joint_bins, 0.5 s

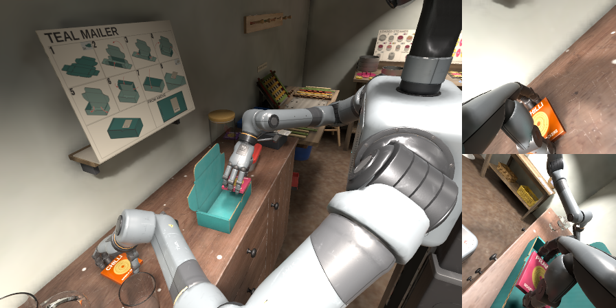R joints 22 58 -34 128 76 -64 -39, 455 -103 100, 16 2 -99, -2 100 2, 75, tips 17 3 124, 28 94 125, 6 95 125, -16 90 121. L joints 29 49 -44 90 28 -54 45, 651 273 16, 2 6 -100, -100 2 -2, 75, tips 16 0 123, 28 -91 125, 6 -91 124, -16 -90 121. Torso joints 663. Base. Camera 155 559 626, 39 -78 -49, -90 -43 -4

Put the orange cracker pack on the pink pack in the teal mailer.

140 110 110 125 108 127 145 161 128 128 128 128 128 128 128 128 128 128 128 128 128 128 128 128 128 128 128 160 128 128 128 128 128 128 128 128 128 128 128 128 128 128 128 128
